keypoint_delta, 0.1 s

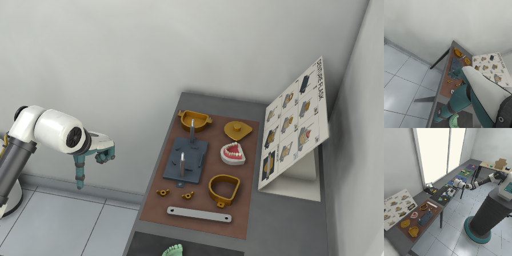R -217 764 702, 2 100 -7, 35 6 94, 96, tips 15 -12 123, 24 105 124, 6 106 125, -10 40 66, -21 39 59. Base. Camera 999, 2 66 75, 100 -4 0

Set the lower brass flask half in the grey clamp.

R470514532503503507499496508t500500500i500500500m499500500r500500501l500500500
